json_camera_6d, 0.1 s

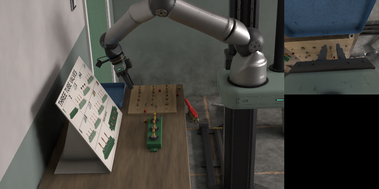R -51 -43 2095, 41 83 37, 2 -42 91, 29. Base. Camera 893, -6 -90 -42
{"arm": {"position": [-0.051, -0.043, 2.095], "rotation": [-0.911, 0.365, 0.190, 0.023, -0.418, 0.908], "gripper": 0.029}, "base": [0.000, 0.000, 0.000]}

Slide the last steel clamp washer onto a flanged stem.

{"arm": {"position": [-0.062, -0.055, 2.140], "rotation": [-0.892, 0.396, 0.216, 0.031, -0.422, 0.906], "gripper": 0.029}, "base": [0.000, 0.000, 0.000]}
